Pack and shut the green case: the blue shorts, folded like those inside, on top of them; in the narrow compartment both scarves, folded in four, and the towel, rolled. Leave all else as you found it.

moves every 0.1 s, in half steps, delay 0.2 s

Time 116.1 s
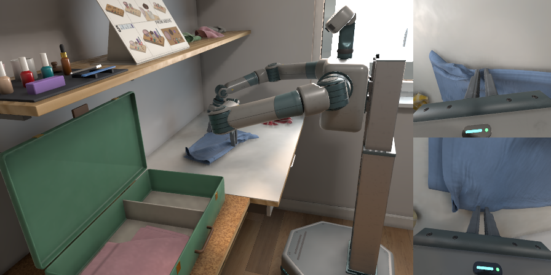C522 R491684720466594497448479417012e596598731 L526682660504594533449530419012e508608554

R485496513
R488496510
hold
hold
hold
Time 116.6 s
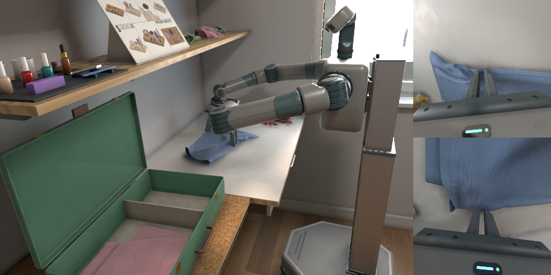C522 R488684723466594498448479417012e594599729 L526682660504594533449530419012e508608555

hold
R504486499 L500498497
R507476496 L500500497
R513462494501498502500 L499500496502500499500
R522458489 L499502496
R536466480
R549480471
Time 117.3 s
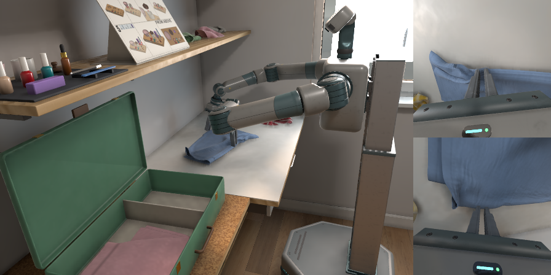C522 R488681723466594498448479417012e594597730 L526682660504594533449531419012e508608554

R561494464 L502500499
R566502460
R558512463 L502500499
R545522469 L502500499
R531528478
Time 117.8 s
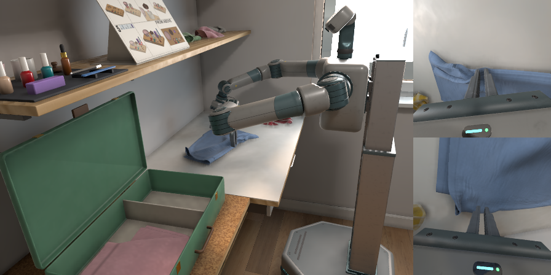C522 R497677718465594498449479417012e602594736 L525683660505594534450531419012e508609554

R520530486
R512520490 L502500499
R506510495
hold
hold
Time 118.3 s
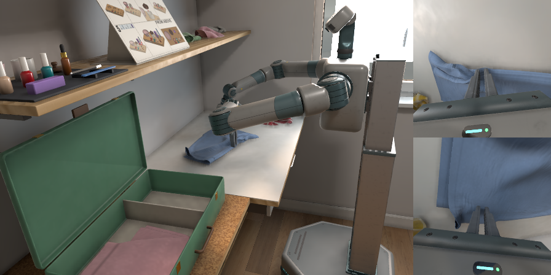C522 R503682714466594498449479417012e606596739 L525683660505594534450531419012e508609554

hold
R502500499
R500502497 L502500499
R500504497 L502502499
R499504498
R499504498 L500502500
hold
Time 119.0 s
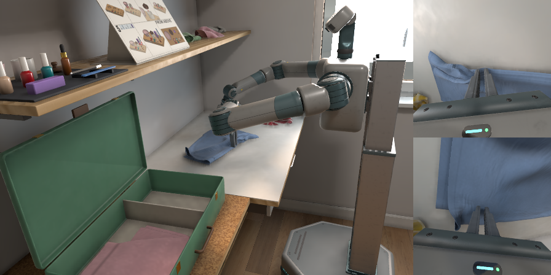C522 R504683714466594498449479417012e606596738 L525683660504594534450531419012e508609554

R500504497 L501502502
hold
hold
L502502499
hold
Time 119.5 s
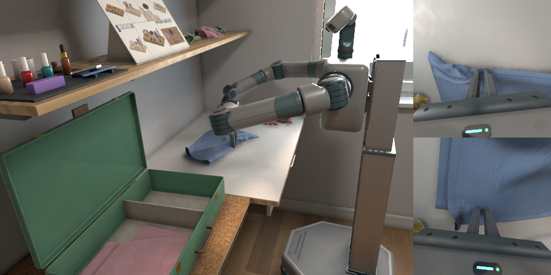C522 R503683714466594498449479417012e605597738 L525684660504594534450531419012e508610554

L502504499
hold
R500506497498500501500
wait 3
R497504500 L502502499
R493504504
R488502508
R485502510
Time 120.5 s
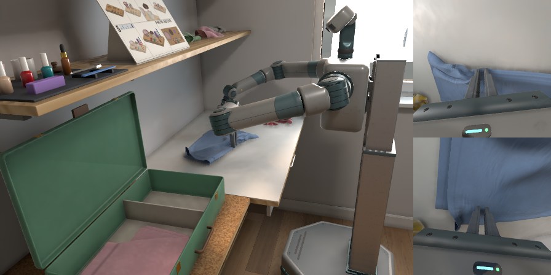C522 R503683714465594498449479417012e605597738 L525684660504594534450531419012e508610554

R486500512
R485498513
R485498513
R485498513 L502500499
R484498511
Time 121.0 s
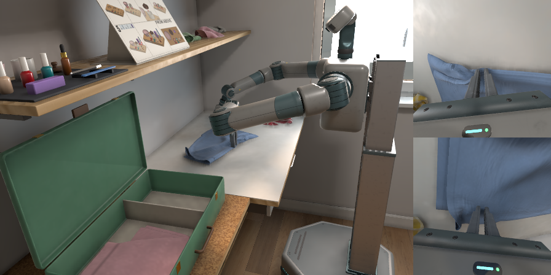C522 R501683715466594497449479417012e604597737 L525684660504594534450531419012e508610554

R484498511
R484498511 L502502499
R484496511
R484496511
R484496511
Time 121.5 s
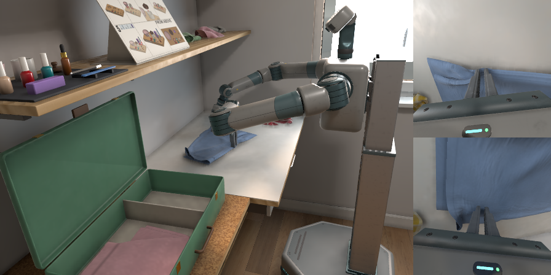C522 R497683718466594497449479417012e601598735 L525684660504594534450531419012e508610554

R485498510
R485498510 L502500499
R485498510
R484496511 L502502499
R484496511
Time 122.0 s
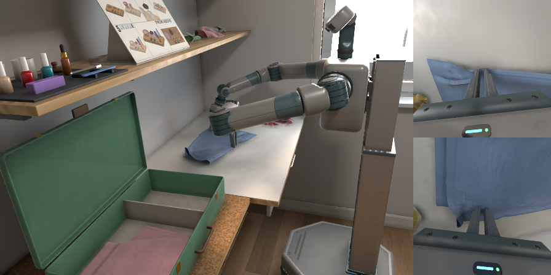C522 R494683720466594497449479417012e599598734 L525684660504594534450531419012e508610554

R484498511
R487500509 L502500499
hold
hold
hold
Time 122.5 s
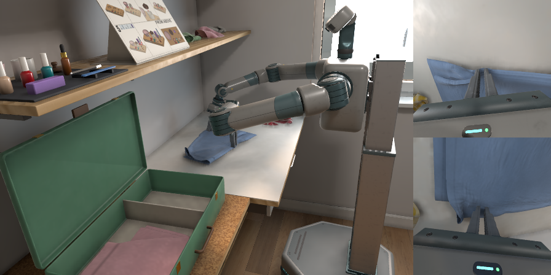C522 R490683723465594497449479417012e597599731 L525684660504594534450531419012e508610554

hold
R503482497 L500486494
R506466498 L499470490
R510442497502500499500 L498444483
R515424493502500499506 L496422477497500500506
R522410486503500492500 L490406469491500502500
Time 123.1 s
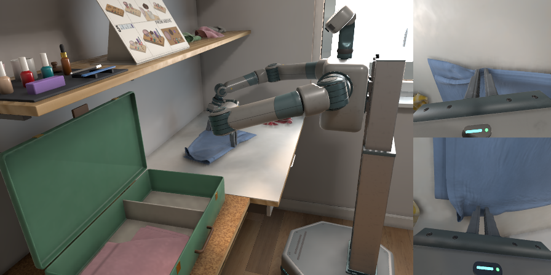C522 R490682723465594497449479417012e597598732 L525682660505594534450531419012e508609554

R528402481505500488507 L479400463483500502506
R535402473507500484500 L461400460476502502500e490414513
R538402465507500481507 L442402460471502503507
R542406454509498479500 L421406460470502505500
R544412444510498478506 L405412460470502505506
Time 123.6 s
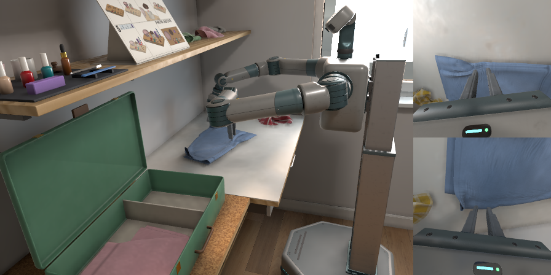C522 R494665721470595500448483416025e598588734 L522666654504596527449525417025e506597552

R544424438509498479500 L395422464470502505500
R540434436507498481500 L395434469474502504500
R535450446507500484500 L408450476479502503500
R527464458505500488500 L428464480484500503500
R518478472 L456478488490500503500
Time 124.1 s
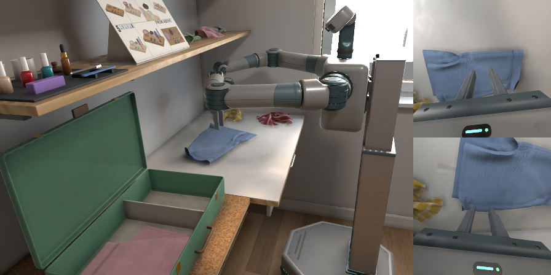C522 R502649711483598505447495415038e595576731 L504649647502600507448507415038e506582557

R511490485502500496503 L478490493494500502503
hold
R503498497
hold
hold
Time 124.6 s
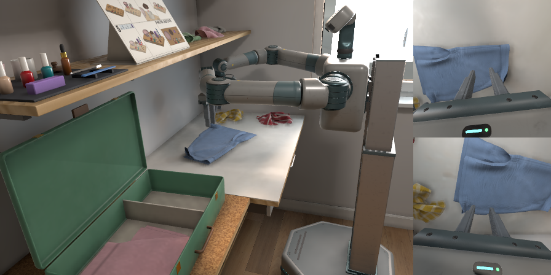C522 R505644705488599508447501415041e593572729 L494645644501600500447500415041e506579560

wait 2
R509500513501500502497 L511500501501500502504
R516506531 L523506502501502502516
R527514559504502505494 L539514506503502503500e500504500
R535524578505504506489 L552524508503502503515
R539536595508504506500 L562536510502502506500
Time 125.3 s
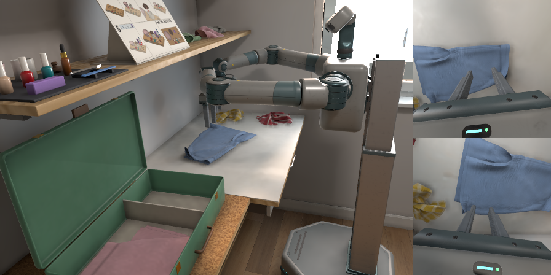C522 R506645707488599508447501415038e595572730 L495645645500600500447500415057e506579560

R542548604509504508494 L569548512504504505515
R536558603509504508500 L567558511505504506500
R531566597509506508494 L562564510504504505516
R523572583509506508500e532536522 L552570508505504506500
R519576571511506509497 L545574506504504505507
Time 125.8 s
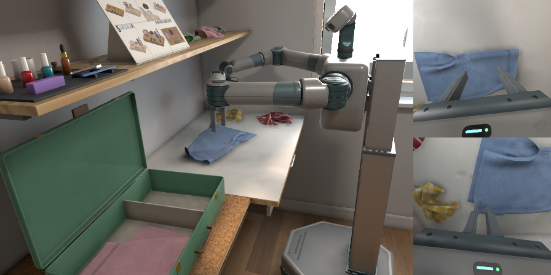C522 R513652725484598513445502417021e605576739 L506653647497600502445500416087e506582560

R511580556509504508500 L535580504504504505500e503546510
R508586543508504506500 L528584502
R500588531 L521586500503502503500
R495586522 L516582500
R493574514 L509570498
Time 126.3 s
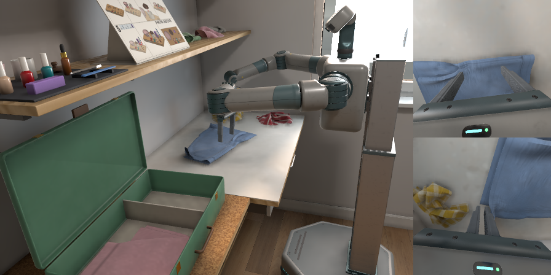C522 R516668739480596519442504419012e611584743 L515668649493600504443500418110e507591562

R492558507 L506554498
R496534501 L503534497
R497516500
hold
hold
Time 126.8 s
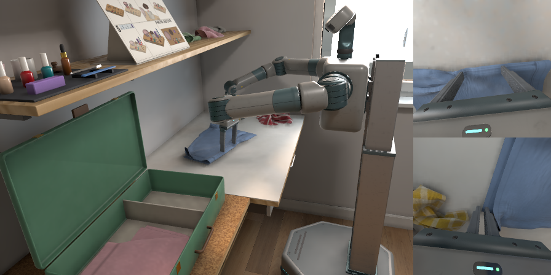C522 R514682743479596521441505419012e609592741 L517682649492600505443500418110e508599563

hold
hold
hold
R502496496
R500496494
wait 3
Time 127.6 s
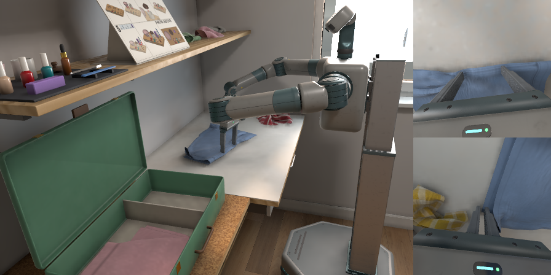C522 R514683743479596521441505419012e609592741 L517682649492600505443500418110e508600563

hold
R502498499 L500500497
R502500499 L500502497
R500502500
L502504499
hold
R500500497
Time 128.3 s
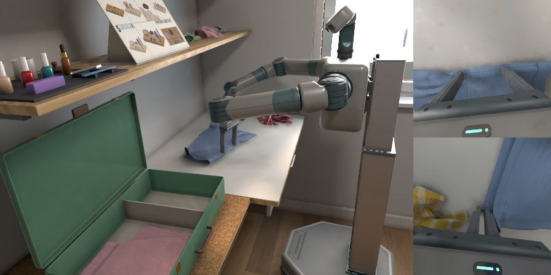C522 R514684743479596521441505419012e609592741 L516683649492600505443500418110e508600563

L502502499
R502500499 L500502497
R502502499 L500504497
R500502500 L500506497
R500504500 L500506497
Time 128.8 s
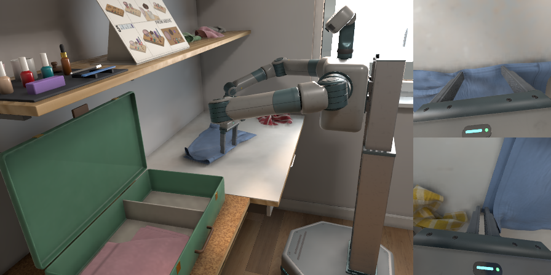C522 R514684743479596521441505419012e609593741 L517684649492600505443500418110e508600563

L502506499
L502506499
hold
L499504498
hold
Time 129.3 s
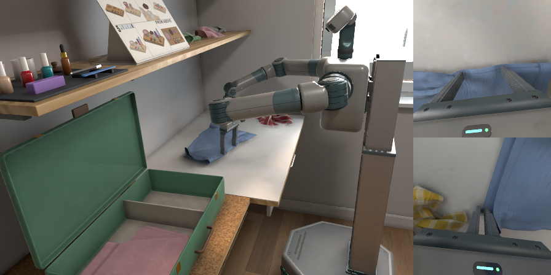C522 R514684743479596521441504419012e608593741 L517685649493600506443500418110e508601563

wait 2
R497502500
R493502501 L500504497
R487502503
R484502503
R483500504
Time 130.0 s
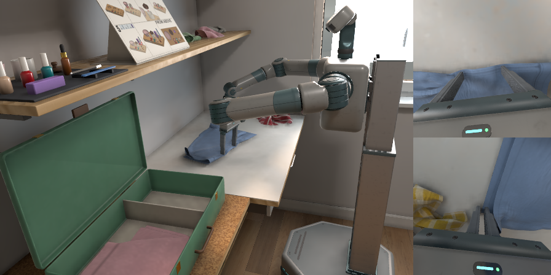C522 R513684743479596521441504419012e608593740 L517685649493600506443501418110e508601563

R483500504
R483500504
R483500504
R483498504
R484498503
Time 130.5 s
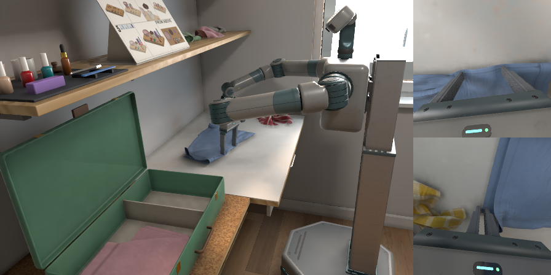C522 R510684744479596521441504419012e605594739 L517685649493600506443501418110e508601563

R484500506
R484500506
R484498506
R483498504
R483498504
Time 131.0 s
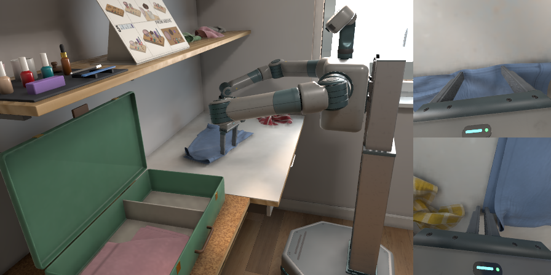C522 R507684745479596521441505419012e603594737 L517685649493600506443501418110e508601563

R484498503 L500506497
R484498503 L500504497
R484500503
R484500503
R483498504
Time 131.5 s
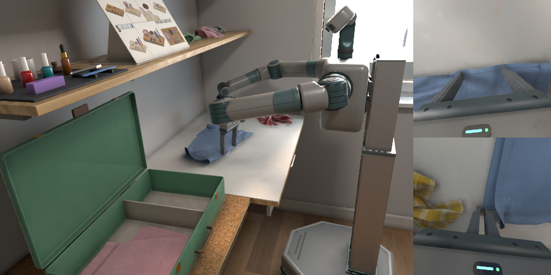C522 R503684746479596521441505419012e600595734 L517685649493600506443501418110e508601563

R483498504
R483498504
R484498503
R484498503
R487498503
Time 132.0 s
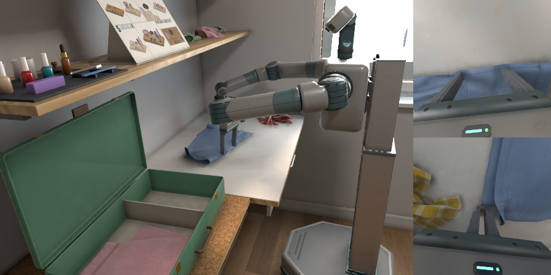C522 R500685747479596521441505419012e596596732 L517685649493600506443501418110e508601563

hold
hold
hold
hold
R502488499 L502488499498500501497
R503478497 L501470502497500500490
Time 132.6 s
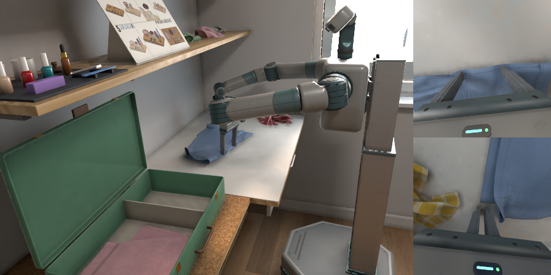C522 R498685748479596521441505419012e594597730 L517685649493600506443501418110e508601563

R504466499502500499500 L504446505
R506458498 L506428510497502500495
R509464498 L509434516498512501500
R509476498 L510452521500524500495
R509488498 L509470526502536499500
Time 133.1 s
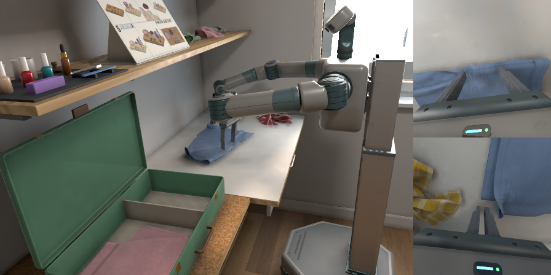C522 R498680748479595521441505419012e595594731 L517677650493600504442500418095e508598564

R509494498 L509480529502540499495
R507494496 L509484532502542499500
R507494496 L511484535502542499495e507488533
R506494495 L511484538502544499500
R507494496 L511486541502544499494
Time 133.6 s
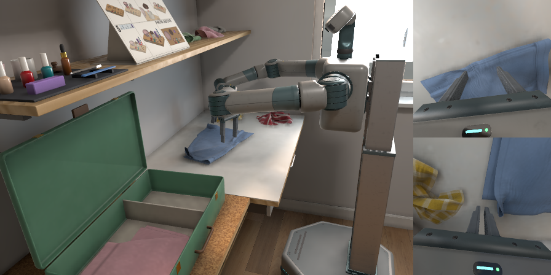C522 R499678748480596521441505419012e596592732 L518671656495600506425500434080e508594568

R507496496 L511488541502544499500
R507496496 L511490541502544499494
R508496493 L511490541502544499500
R508496493 L511492541502542499495
R508496493 L511492541502542499500
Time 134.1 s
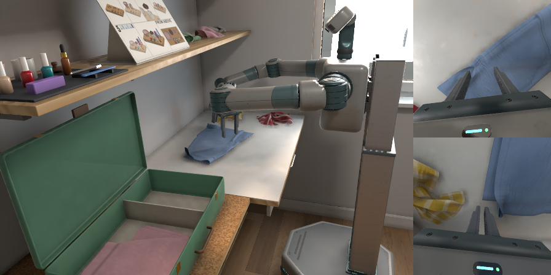C522 R500677748480596521441505419012e597592733 L520669664498600508408502460068e510592574

R509496495 L513494539502542499495
R509496495 L511494538502544499500
R509496495 L510494536502544499495
R509496495 L511494535502544499500
R510496494 L512496532502542499497
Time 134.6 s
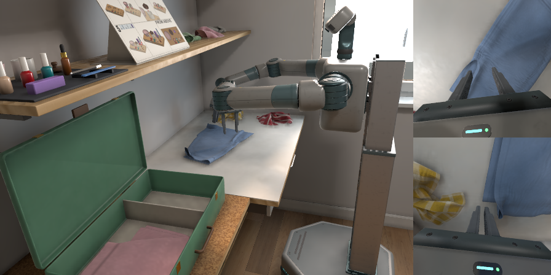C522 R501677747479596521441505419012e598592734 L522668673502600508401503488053e512593581

R509496492 L512498529503542500500e516502534
R511498491 L512500526504542502500e513500528
R513498491 L514502525504544502500
R518500490 L515506524507544502500
R521500490 L515512524507544502500
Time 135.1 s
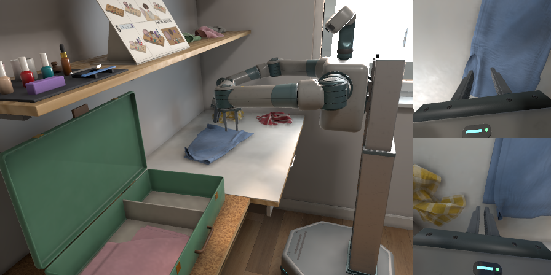C522 R503677746479596521441505419012e600591735 L524668679505600509402503518050e515593588

R519502489 L517516523507542502500
R516504489 L514522520507542502500
R515506490 L512530514505540503500
R512514492 L508544506504532502500
R509522492 L504554502504520502500
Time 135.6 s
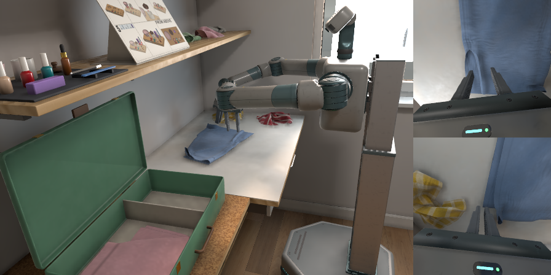C522 R506678745479595521441505419012e603591737 L527671684507599511411501546050e517595592

R506526495 L502560499
R503526497 L502556499501504502500
R503518497 L500538497
Le505506506
hold
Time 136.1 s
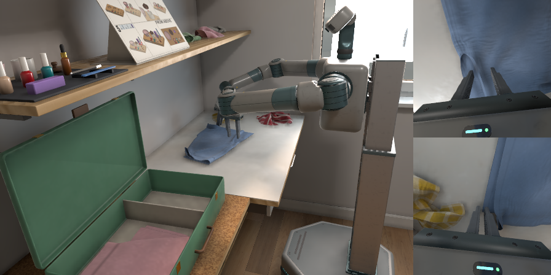C522 R508683744480596521441505419012e603593737 L528682685507599512417500556050e519602592

L502498496500500500497
L502498496
R500498497
hold
hold
hold
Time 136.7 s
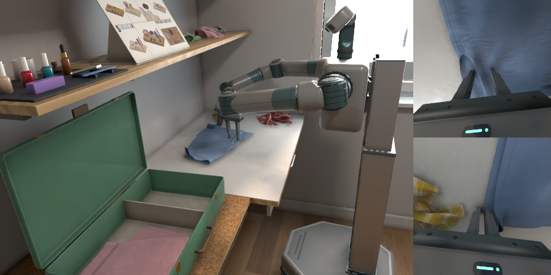C522 R508684744480596521441505419012e603594737 L528684685507599511417499556047e519603593

L502498499500500500503
hold
R500498497 L502498499500500500497
R500502497
R500504500
R500504500
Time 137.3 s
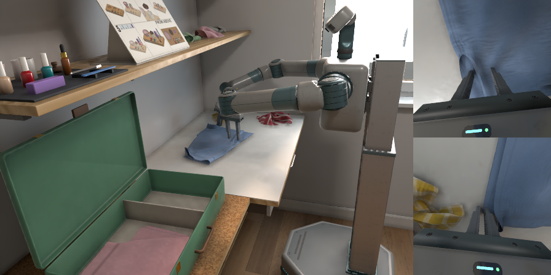C522 R508684744480596521441505419012e603594737 L528684685507599511417500556050e519603593

R500504500
hold
L500498497
L500498497502500499503
hold
R500504500
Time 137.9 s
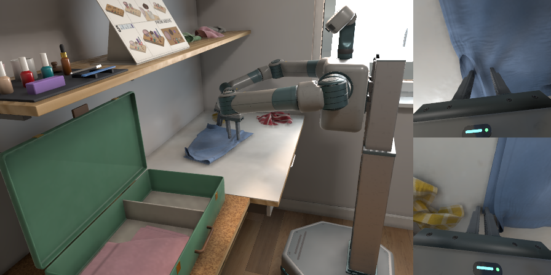C522 R507684744479596521441505419012e603594737 L528684685507599511417500556047e519603593

L500498497500500500497
hold
R502504499
hold
hold
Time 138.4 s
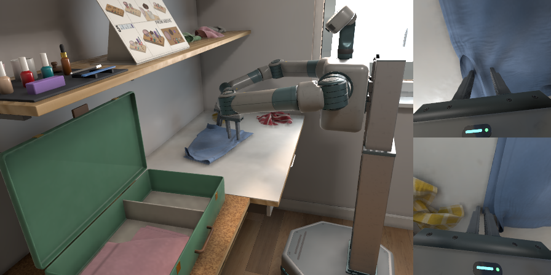C522 R507684744479596521441505419012e603594737 L528684685508599512417500556047e519603593

L502498499501500502497
L503498497
L505498496500500500497
hold
L505498496500500500497
hold
